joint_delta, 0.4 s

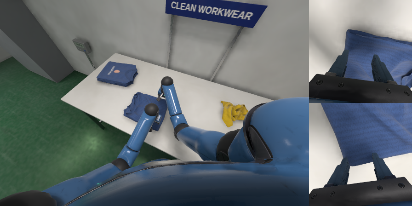R joints 1 21 89 0 -104 37, 581 -223 894, 11 0 -99, 61 79 7, 56. L joints -44 13 100 -1 -103 5, 417 -104 893, 14 -11 -98, 62 78 0, 56. Torso joints 702. Base. Head -15 56. Camera 99 -19 1615, 54 -14 -83, -26 -97 0

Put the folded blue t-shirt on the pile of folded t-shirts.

R509510484486465480499 L480504490502501534499 B500500500 E501500
